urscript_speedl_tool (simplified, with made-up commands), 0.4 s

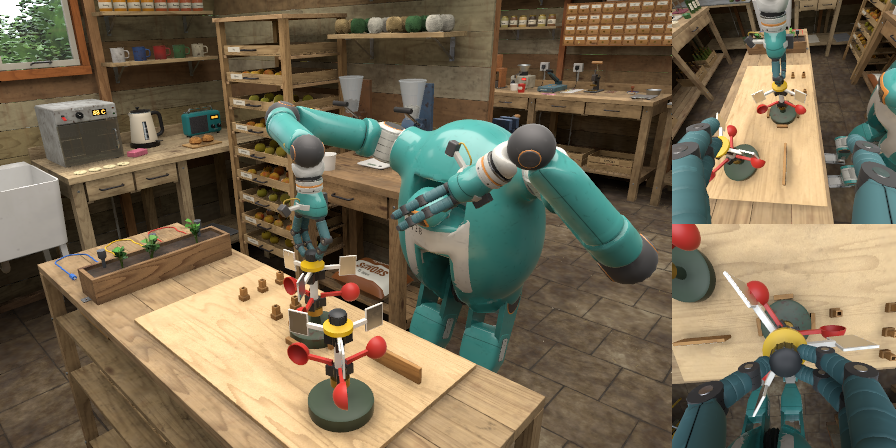R -69 481 1070, 0 100 -2, -67 2 74, 23, tips 0 -21 145, 12 21 147, -12 18 146. L 157 331 899, -61 62 49, 69 11 71, 126, tips 0 75 145, 12 -74 147, -12 -74 147. Base. Camera 715, -1 36 93, 100 3 0

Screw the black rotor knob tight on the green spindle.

right: speedl(in_tool([0.000, -0.002, 0.000, 0.00, -0.02, 0.08]), a=5)
right: rq_move(209)
right: set_thumb([0.000, -0.023, 0.008])
right: set_index([0.000, 0.027, 0.007])
right: set_middle([0.000, 0.015, 0.004])
left: speedl(in_tool([0.000, 0.000, 0.000, 0.00, 0.00, 0.00]), a=5)
left: rq_move(0)
left: set_thumb([0.000, 0.000, 0.000])
left: set_index([0.000, 0.000, 0.000])
left: set_middle([0.000, 0.000, 0.000])
set_base([0.000, 0.000, 0.000])
